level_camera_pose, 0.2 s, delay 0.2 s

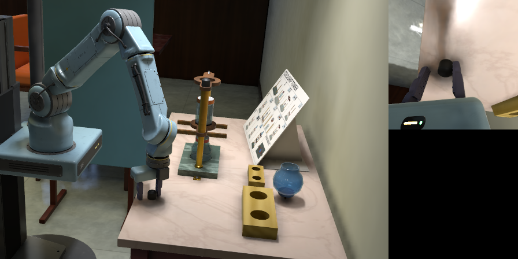R -61 685 1304, 0 100 0, 86 0 52, 48. Camera 702, 3 35 94, 100 -7 0
R485671576500600500586500552048

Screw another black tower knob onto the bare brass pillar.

R485672576500600500586500552032
